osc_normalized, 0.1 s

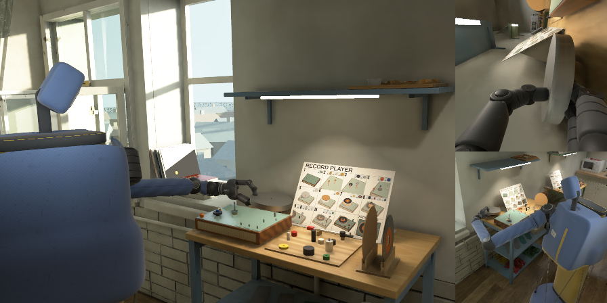R 355 -979 109, -78 -62 4, -3 -3 -100, 4, tips 0 20 153, 15 46 179, -15 46 182. Base. Camera -1365 96 623, 87 -46 -15, -47 -88 -3

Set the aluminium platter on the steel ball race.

[-0.009, 0.053, 0.099, -0.019, 0.032, -0.031, 1.00, 0.000, 0.000, 0.000, 0.000, 0.000, 0.000, 0.000, 0.000, 0.000, 0.000, 0.000, 0.000]
